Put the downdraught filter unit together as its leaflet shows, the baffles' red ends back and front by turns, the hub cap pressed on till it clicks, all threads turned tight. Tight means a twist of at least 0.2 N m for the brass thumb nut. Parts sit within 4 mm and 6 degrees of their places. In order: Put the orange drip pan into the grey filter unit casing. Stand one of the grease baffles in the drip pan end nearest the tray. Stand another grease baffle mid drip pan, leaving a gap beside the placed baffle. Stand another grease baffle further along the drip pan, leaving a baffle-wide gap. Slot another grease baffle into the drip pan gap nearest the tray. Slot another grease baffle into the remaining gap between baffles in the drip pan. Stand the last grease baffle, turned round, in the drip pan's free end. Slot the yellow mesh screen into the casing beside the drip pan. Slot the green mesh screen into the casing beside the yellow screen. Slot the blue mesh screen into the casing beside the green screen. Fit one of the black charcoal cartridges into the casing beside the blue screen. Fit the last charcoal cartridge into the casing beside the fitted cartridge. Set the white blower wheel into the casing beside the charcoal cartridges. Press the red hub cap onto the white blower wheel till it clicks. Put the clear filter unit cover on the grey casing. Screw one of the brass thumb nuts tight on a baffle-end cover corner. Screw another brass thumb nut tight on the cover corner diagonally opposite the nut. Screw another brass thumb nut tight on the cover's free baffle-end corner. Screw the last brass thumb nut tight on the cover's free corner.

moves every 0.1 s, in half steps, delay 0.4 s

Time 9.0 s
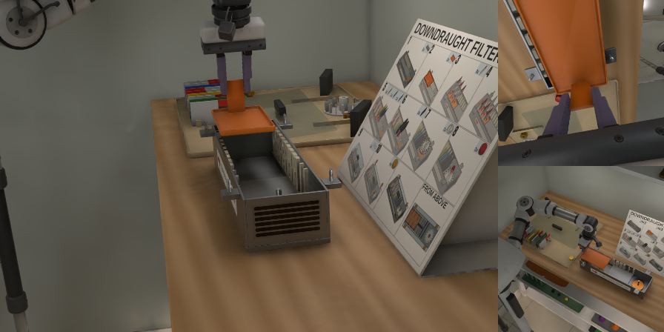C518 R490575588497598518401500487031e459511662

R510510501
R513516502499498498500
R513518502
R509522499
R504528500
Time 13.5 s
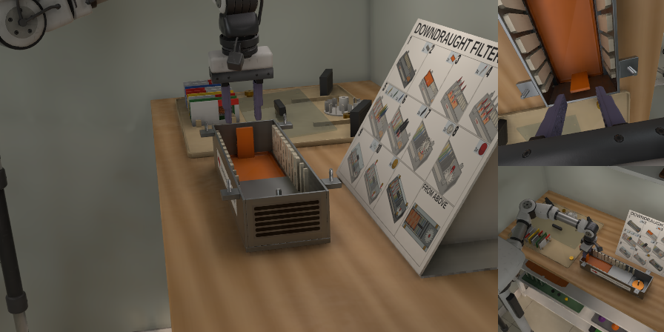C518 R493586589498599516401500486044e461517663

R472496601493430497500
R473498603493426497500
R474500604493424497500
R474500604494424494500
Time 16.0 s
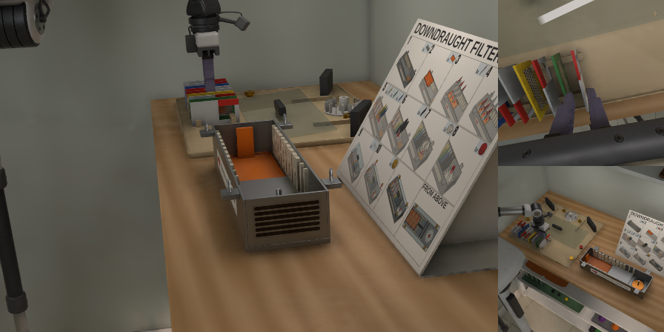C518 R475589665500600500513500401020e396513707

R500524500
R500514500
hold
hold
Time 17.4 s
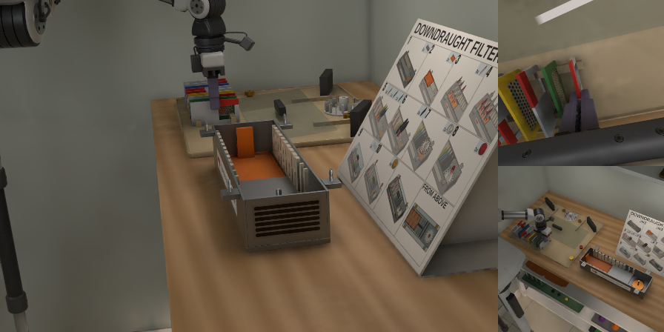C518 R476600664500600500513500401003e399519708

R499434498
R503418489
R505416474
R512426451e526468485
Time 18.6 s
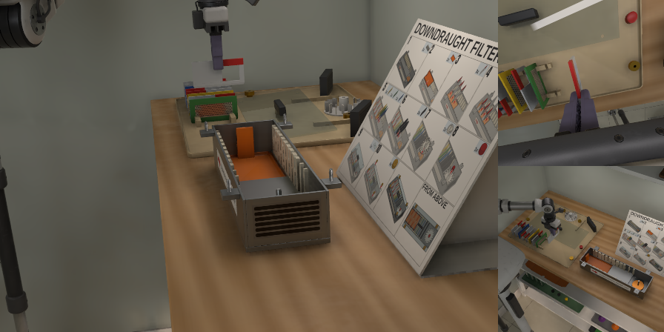C518 R481573641500600500513500401003e411510702

R530502363
R529506373
R525512387
R521518410
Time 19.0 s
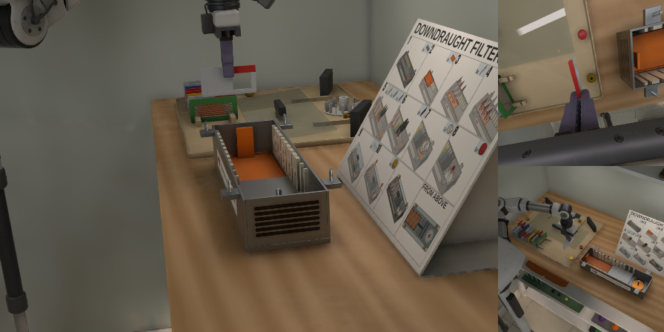C518 R487573614499600500513500401003e434511691

R514526438
R509526469
R503516489
R501506497
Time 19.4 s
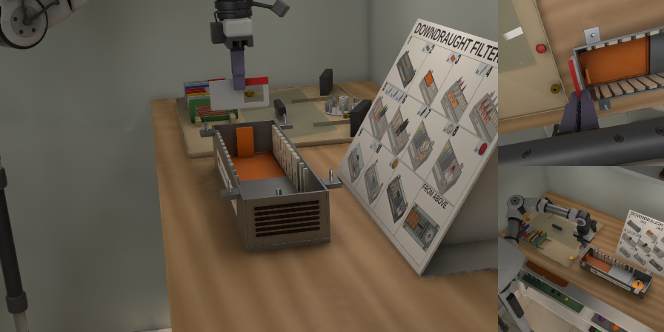C518 R492574589499600501513501401003e452509672

hold
hold
hold
R501504502
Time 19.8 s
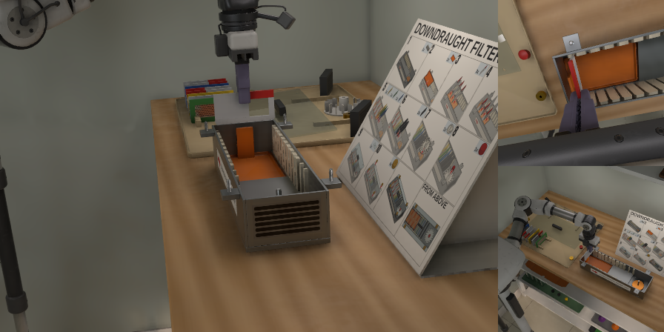C518 R494579583500600500513500401003e457511665

R501508502499500498500
R501514502
R500518500
R500522500
R500526500
R500534500
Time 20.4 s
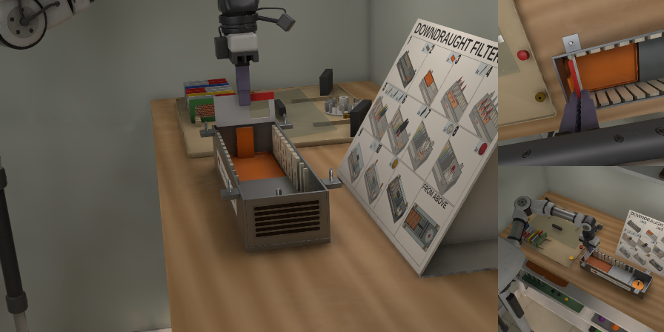C518 R494580583500600500513500401003e457512666

R500544500
R500546500
R500542500
R500530500
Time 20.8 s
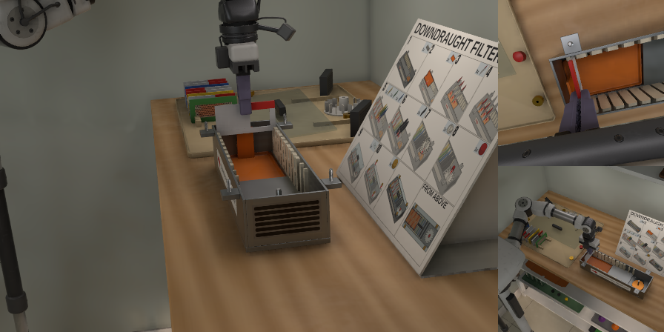C518 R494585583500600500513500401003e458514666

R500520500
R500510500
hold
hold
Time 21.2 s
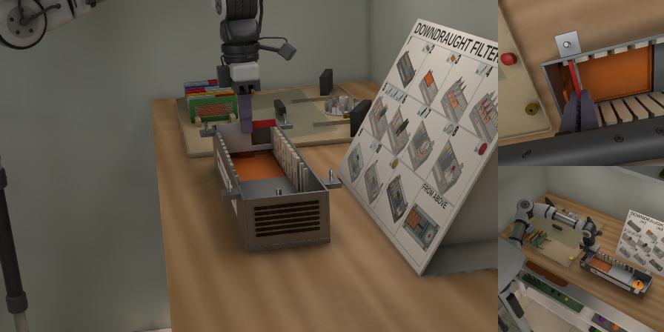C518 R494593583500600500513500401003e459518666

hold
R500500500500500500510
hold
hold
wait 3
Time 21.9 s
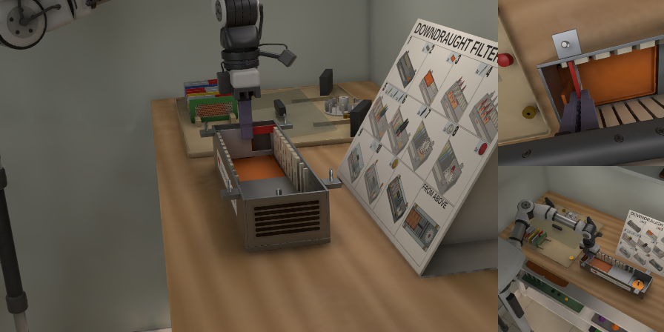C518 R494595583500600500513500401003e460519666

R500492500
R500480500e498498501
R500462500
R500446500
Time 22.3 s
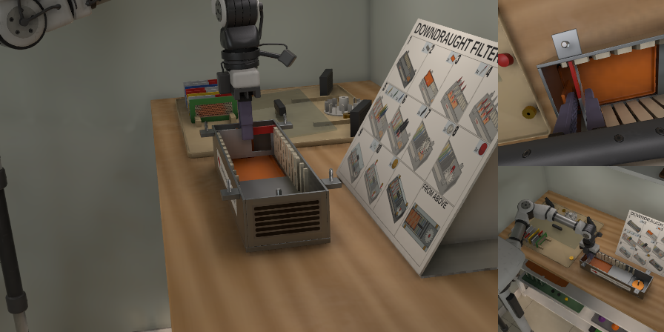C518 R494595583500600500513500401013e460519666

R498440515
R492450537
R486466569500500500507
R479480594
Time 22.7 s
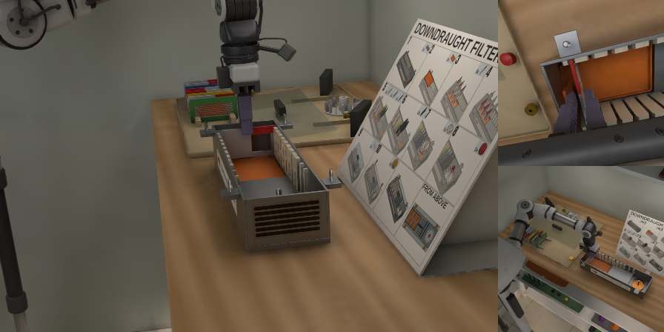C518 R494592583500600500513499401013e459518666

R476488615
R473494626
R472498631501500502500
R471500634
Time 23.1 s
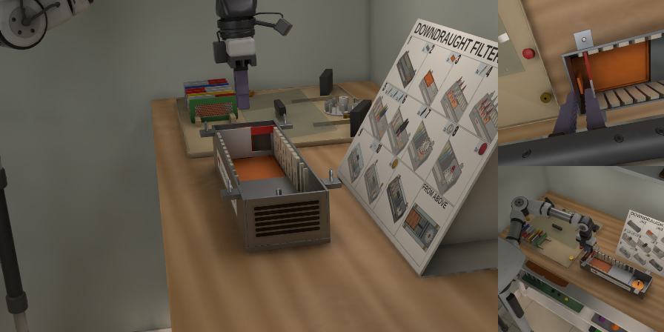C518 R493582590501600500513499401013e454513672

R471500634e395510570
R471500634e394516561
R471500634e394516552
R471500634e395514542
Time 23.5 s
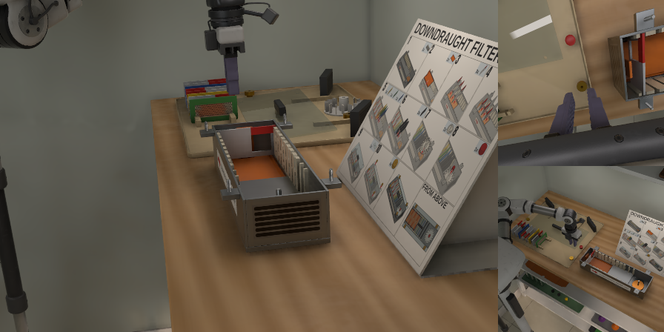C518 R488580614501600499513499401020e436512689

R471502634503500501500e397512534
R472506631e406516526
R474512623
R477518609
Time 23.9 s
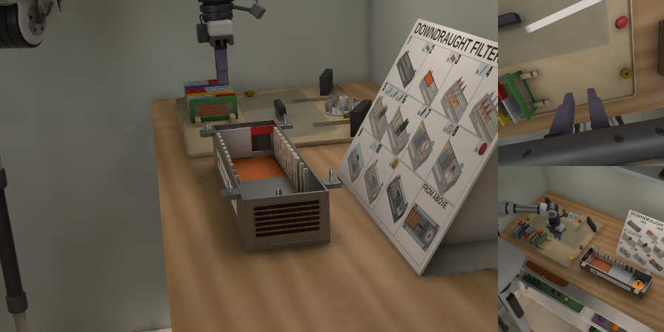C518 R482580641500600499513499401020e415515702

R482528583
R488536554
R494534529
R497520511
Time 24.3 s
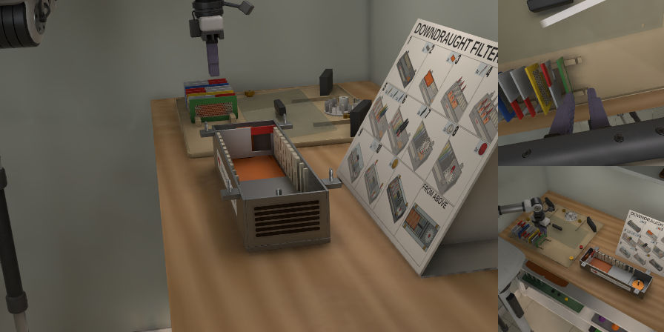C518 R477581667500600500513500401020e395518708

hold
hold
R502500499
hold
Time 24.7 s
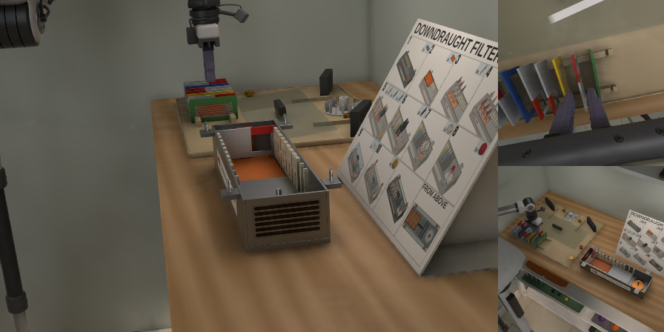C518 R474587680500600500513500401020e388522710

hold
R500514500
R500530500
R499544498
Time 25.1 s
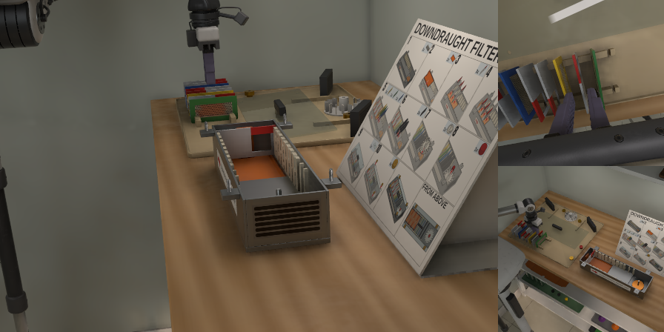C518 R474588680500600500513500401020e388523710

R499546498
R500544500
R500534500
R500520500
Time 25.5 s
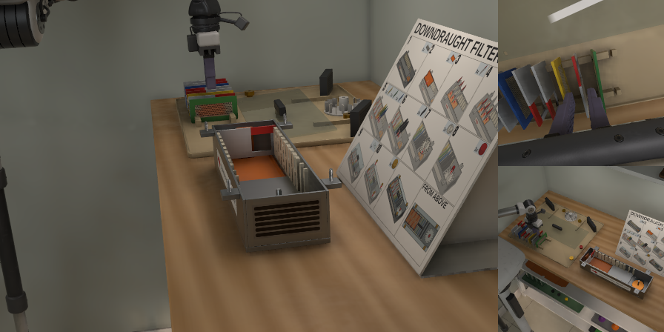C518 R474592680500600500513500401020e389524710

hold
hold
hold
R500500500500500500480
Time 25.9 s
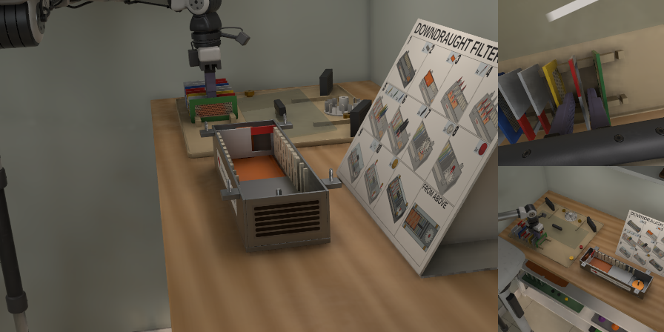C518 R474600680500600500513500401020e389528710

hold
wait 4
R500494500
R500480500
R500458500
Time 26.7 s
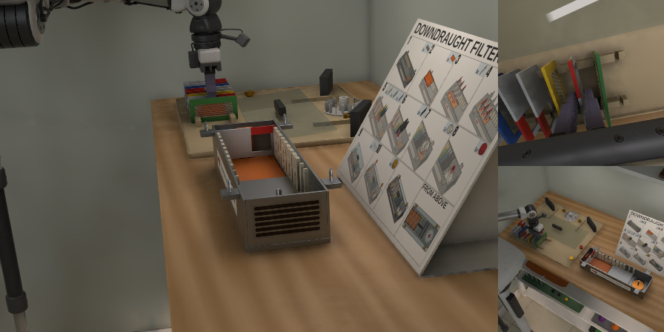C518 R474600680500600500513500401005e389528710

R500432500
R501418490
R505416474
R510426450
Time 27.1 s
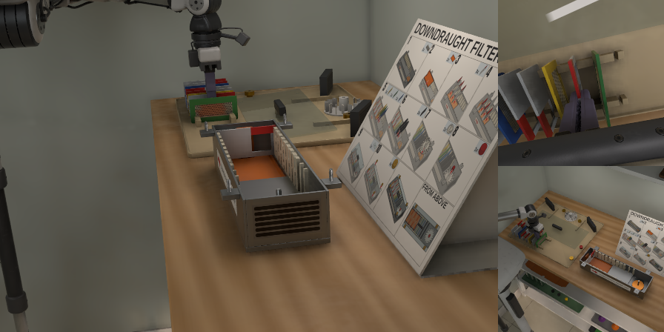C518 R474599680500600500513500401003e389528710

R515438428
R519456404
R525470382
R528484369e592482475
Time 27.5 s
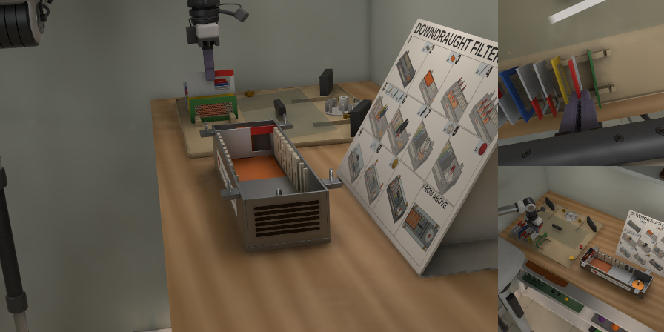C518 R474584678501600500513500401003e389520709

R528492364
R528498364
R528500364
R528500364
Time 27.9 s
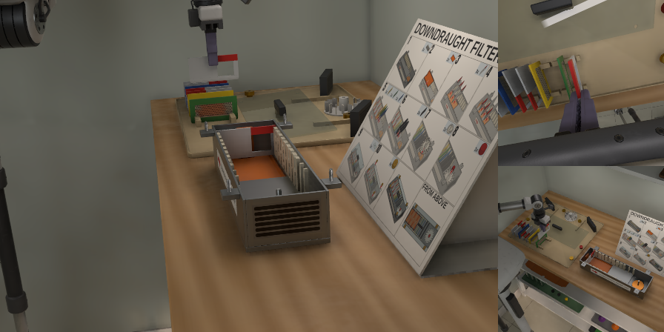C518 R478574660500600501513501401003e400513706

R528500364e607494433
R527500362e612524430
R527500362e608528423
R530502363e598514411
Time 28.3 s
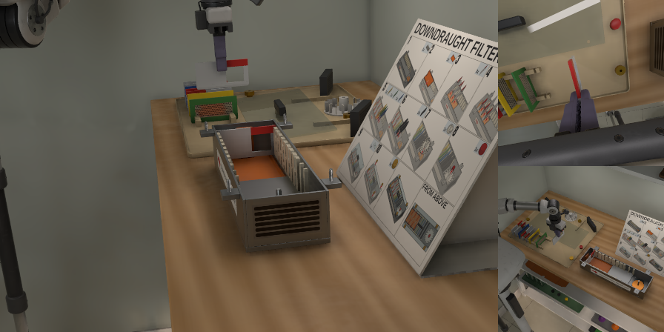C518 R483573633500600501513501401003e421509698

R528502364499500498500e586500399
R526506372
R523510386
R519518411
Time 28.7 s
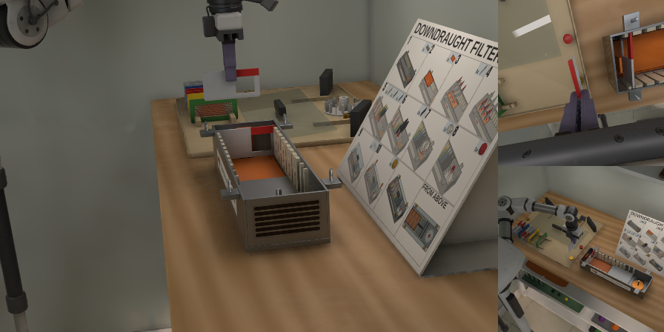C518 R489573605500600501513501401003e443511683

R513526441
R506526468
R504516488
R501506497
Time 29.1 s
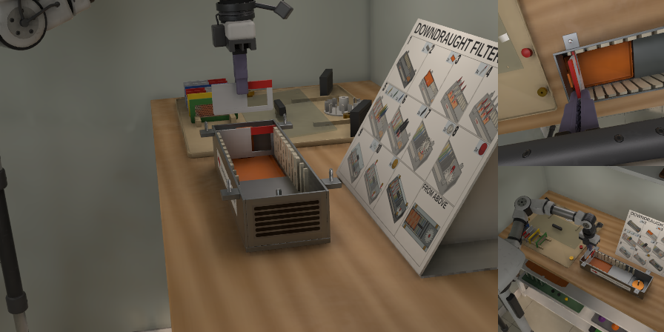C518 R494574579500600501513501401003e459512663

hold
hold
hold
R501506502
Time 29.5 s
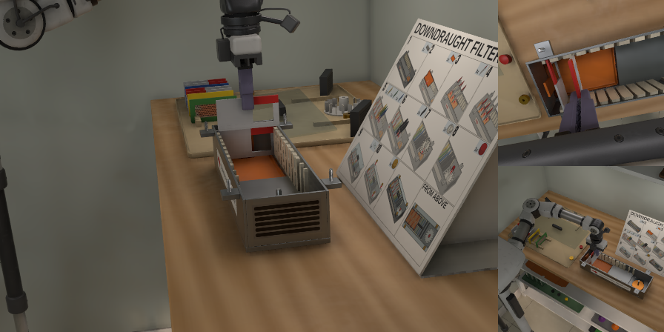C518 R495579571500600501513500401003e463514655

R501512502
R501518502
R500522500499500498500
R500532500
R500542500
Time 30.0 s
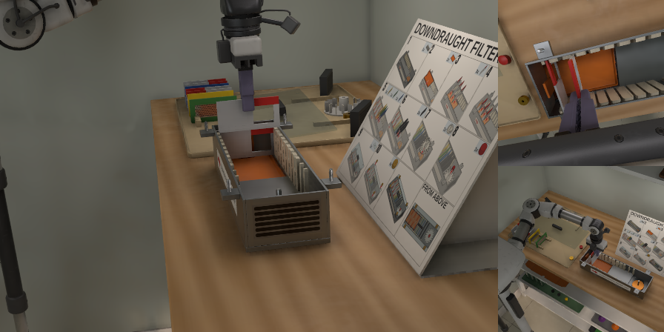C518 R495580571500600500513500401003e463514656

R500550500
R500552500
R500542500
R500526500
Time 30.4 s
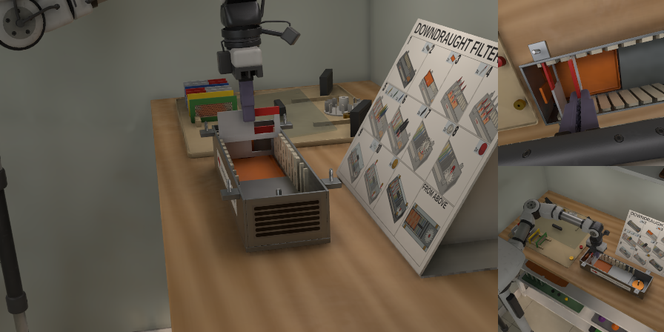C518 R495585571501600500513500401003e464516656

R500512500
R500504500
hold
hold
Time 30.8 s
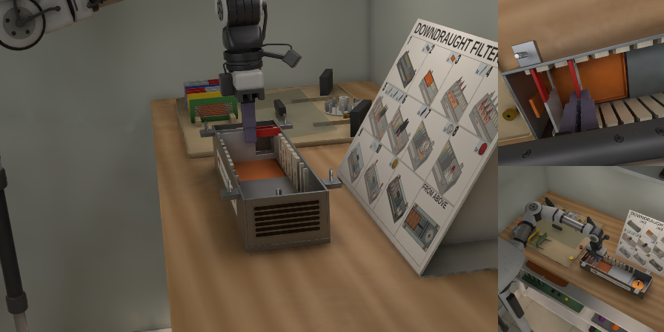C518 R496594571501600500514500401003e465521656

R500500500500500500510
hold
hold
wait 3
R500492500
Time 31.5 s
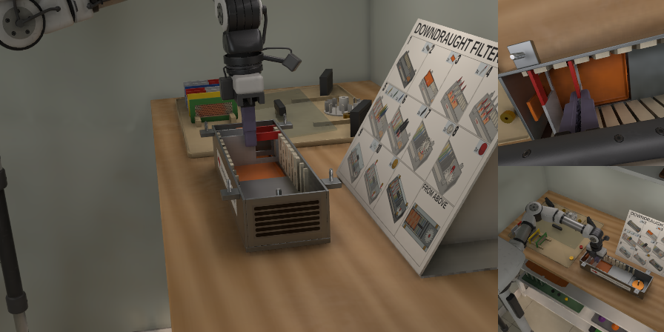C518 R496595571501600500513500401003e465521656

R500478500
R500460500
R499442503
R497440518
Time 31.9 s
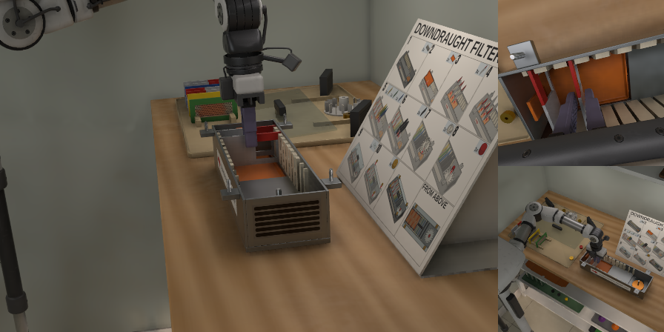C518 R496595571501600500513500401013e465521656

R492450545
R485468579501500502507
R481480607
R477490626e431500602
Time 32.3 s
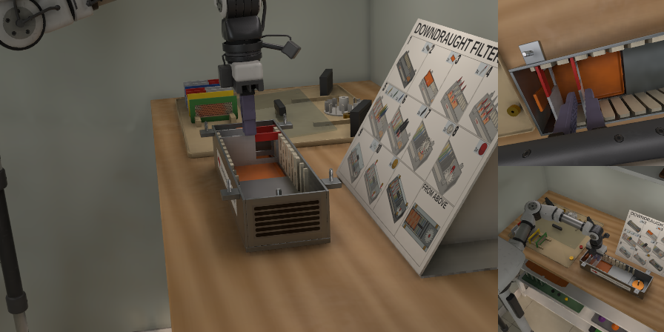C518 R495588571501600500513500401013e464518656

R475496637
R472500640
R473500642
R472500640
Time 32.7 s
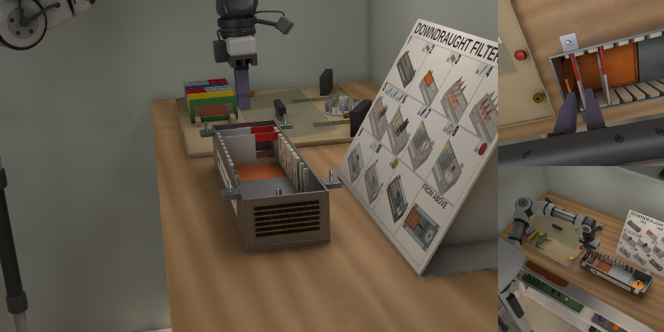C518 R493580585501600500513500401017e456513668

R473500642
R473500642
R473500642e390518554
R472500640
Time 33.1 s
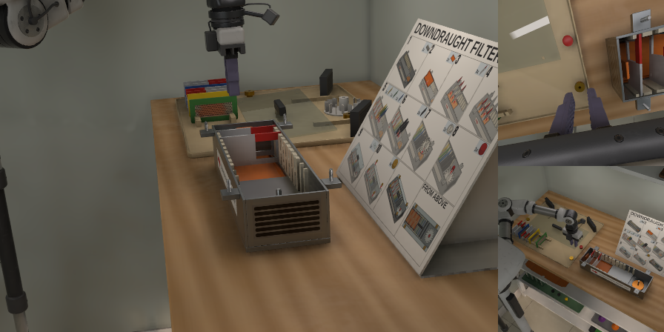C518 R488580613501600500513500401020e438514689

R472500640501500502500
R473500642
R473500642
R473500642
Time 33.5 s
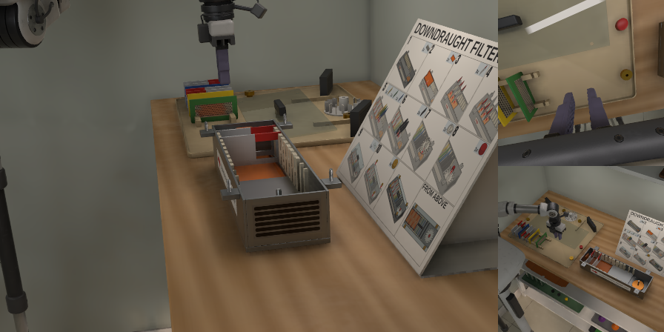C518 R483580641501600500513499401020e415516702

R473500642
R472502640
R474506639
R476510631
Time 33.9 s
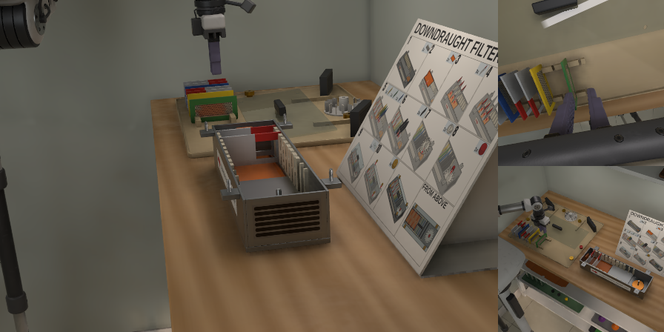C518 R478580669500600499513499401020e395520708

R477518617
R482528590
R488538558
R497536530
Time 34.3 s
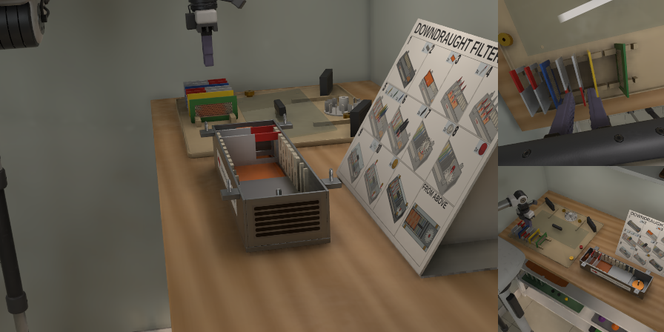C518 R473580698500600499513499401020e382522710

R500520512
R501506502
hold
hold
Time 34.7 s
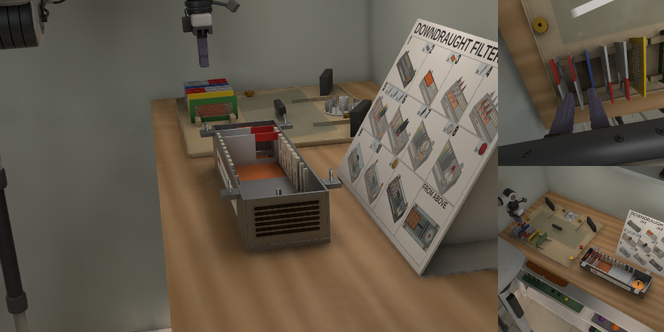C518 R469585717500600499513499401020e378526710

R500500500
hold
R500502500
R500514500
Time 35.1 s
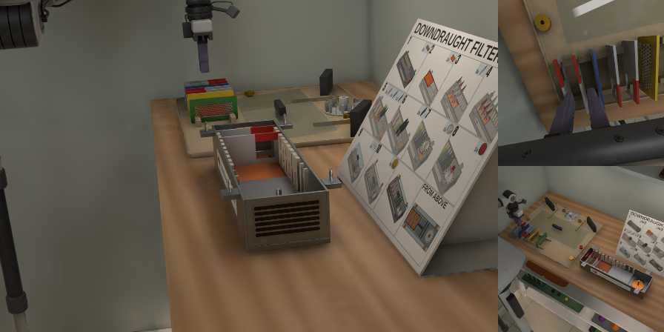C518 R469588718500600500513500401020e378527710

R500528500
R500540500
R502546499
R500542500e504526502
R500534500e501522502
R500520500e498514501
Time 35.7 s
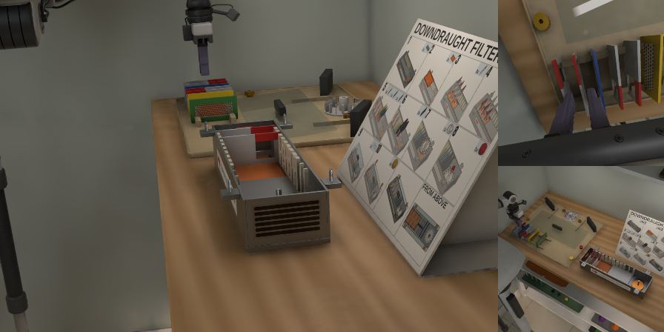C518 R469591718500600500513500401020e378528710

Re503504501
hold
hold
R500498500500500500480
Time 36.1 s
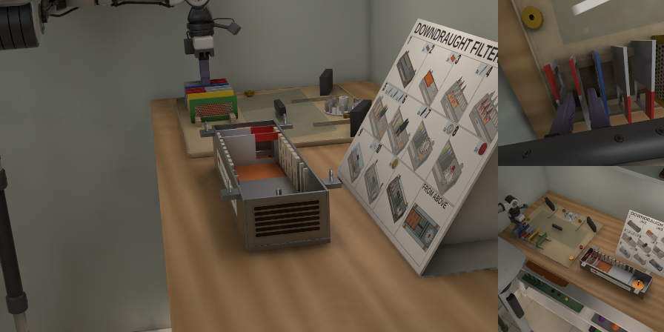C518 R469599718500600500513500401020e378533711

hold
hold
hold
hold
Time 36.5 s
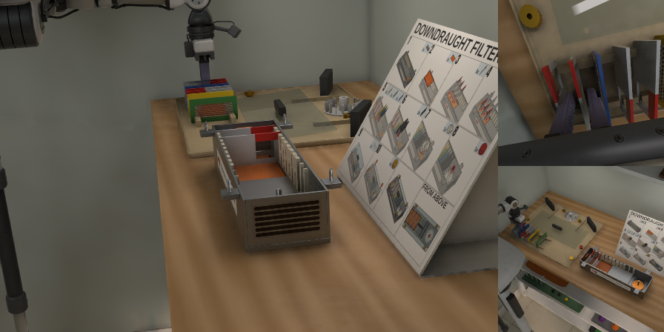C518 R469600718500600500513500401020e378534711

hold
hold
hold
R500494500
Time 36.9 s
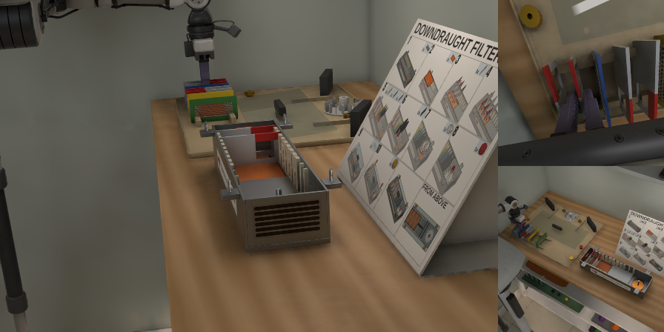C518 R469600718500600500513500401004e378534711

R500480500
R499454498
R501428497
R503414486
R506414468
